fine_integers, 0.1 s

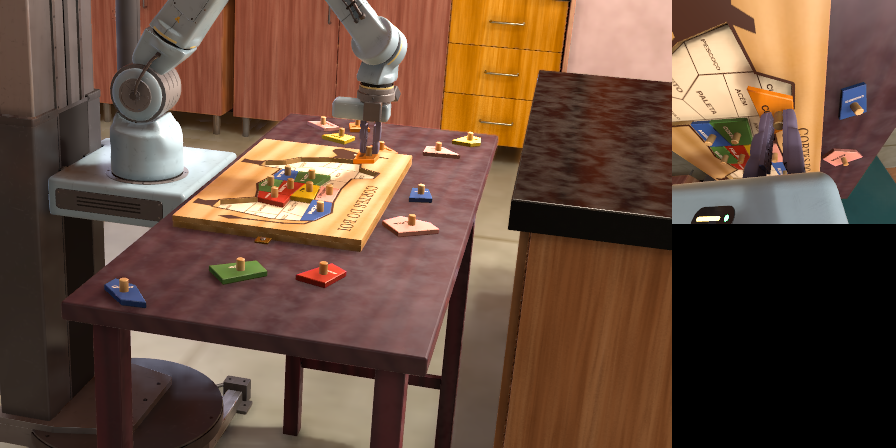R 533 -45 75, 0 0 -100, 100 4 0, 11. Base. Camera 846 -1803 575, -20 92 -35, 97 23 5
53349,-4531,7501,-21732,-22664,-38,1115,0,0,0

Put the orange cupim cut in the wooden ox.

53186,-4787,6002,-22048,-22352,-90,847,-2,2,-1
